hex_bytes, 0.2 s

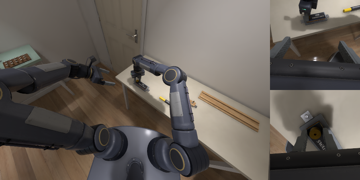R 23 644 548, 0 100 0, 94 0 33, 35. L -166 450 406, 66 67 33, 46 -1 -89, 110. Base. Camera 683, 0 83 56, 100 0 0

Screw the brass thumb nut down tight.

8008008007FF7FA7F9D18800800800800800800000800800800
